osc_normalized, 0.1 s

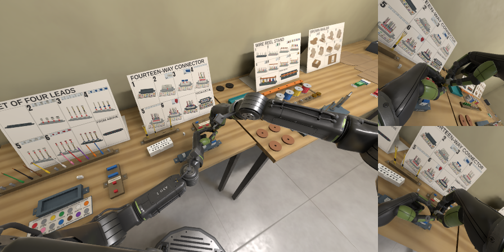R 535 -63 946, 3 5 -100, 83 55 5, 2, tips 15 39 124, 24 56 125, 6 56 125, -10 42 57, -22 41 52. L 530 -59 908, 62 -78 -5, -78 -62 -3, 0, tips 16 -41 124, 23 -54 125, 7 -52 125, -11 -43 56, -22 -42 51. Base. Head 6 49. Camera 101 7 1427, 65 7 -75, 10 -99 0

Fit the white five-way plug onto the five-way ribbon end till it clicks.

[0.001, 0.000, -0.015, 0.000, 0.000, 0.000, 1.00, 0.000, 0.000, 0.000, 0.000, 0.000, 0.000, 0.000, -0.007, 0.000, 0.000, 0.000, 0.000, 0.000, 0.000, 0.000, 0.000, 0.000, 0.000, 0.000, 0.000, 0.000, 1.00, 0.000, 0.000, 0.000, 0.000, 0.000, 0.000, 0.000, 0.000, 0.000, 0.000, 0.000, 0.000, 0.000, 0.000, 0.000, 0.000, 0.000, 0.000, 0.000, 0.000]
